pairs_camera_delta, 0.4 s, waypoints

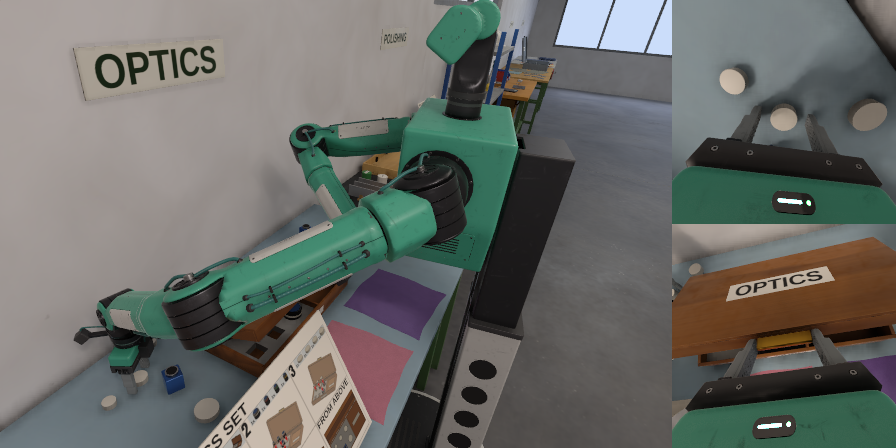R -63 160 1103, -62 49 61, 46 -40 79, 80. L -473 364 969, -6 87 49, -3 -49 87, 66. Base. Camera 829, 6 -87 -48

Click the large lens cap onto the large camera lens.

R: position x=+1 y=-1 z=-1 rotation rx=-0.2 ry=+0.1 rz=-0.2 grip=-10 | L: position x=-5 y=-43 z=+9 rotation rx=+0.5 ry=+4.2 rz=+7.7 grip=+3 | base forward=+0 left=+0 turn_left=+0.0
